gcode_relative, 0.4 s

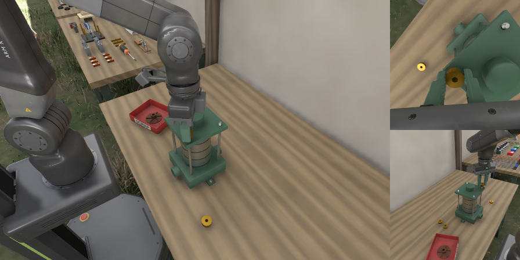R 373 -227 225, 0 0 -100, 64 77 0, 26. Camera 206 -574 604, 34 63 -70, 86 -51 -4

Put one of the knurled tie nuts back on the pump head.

G91 G1 X-0.2 Y-0.6 Z-7.5 A0.0 B0.0 C0.0 S0.4
